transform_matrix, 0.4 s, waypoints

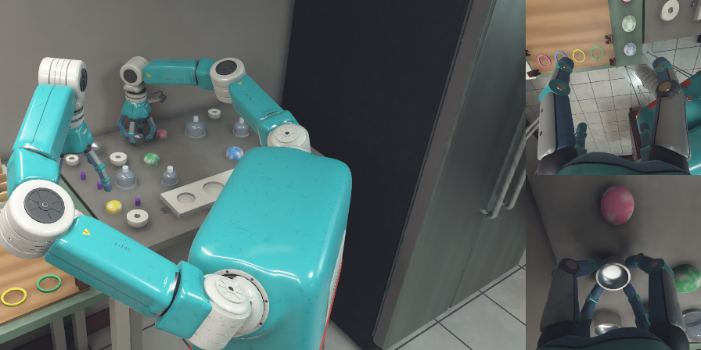R 561 -524 24, 0 0 -100, -14 99 0, 46, tips 0 -30 123, 31 0 123, 0 30 123, -31 0 123. L 412 75 301, 0 0 -100, 0 -100 0, 126, tips 0 73 123, 73 0 123, 0 -73 123, -73 0 123. Base. Camera -139 947 1023, 17 -81 -57, -96 -26 10
right matrix: -0.990 -0.141 0.001 0.561 -0.141 0.990 0.000 -0.524 -0.001 0.000 -1.000 0.024; gripper: 0.046; thumb: 0.000 -0.030 0.123; index: 0.031 0.000 0.123; middle: 0.000 0.030 0.123; ring: -0.031 0.000 0.123
left matrix: 1.000 0.000 -0.002 0.412 0.000 -1.000 0.000 0.075 -0.002 0.000 -1.000 0.301; gripper: 0.126; thumb: 0.000 0.073 0.123; index: 0.073 0.000 0.123; middle: 0.000 -0.073 0.123; ring: -0.073 0.000 0.123
base: 0.000 0.000 0.000

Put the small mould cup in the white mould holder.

right matrix: -0.990 -0.140 0.001 0.560 -0.140 0.990 0.000 -0.524 -0.001 0.000 -1.000 0.027; gripper: 0.030; thumb: 0.000 -0.024 0.122; index: 0.025 0.000 0.122; middle: 0.000 0.022 0.122; ring: -0.023 0.000 0.122
left matrix: 1.000 0.000 -0.001 0.412 0.000 -1.000 0.000 0.075 -0.001 0.000 -1.000 0.301
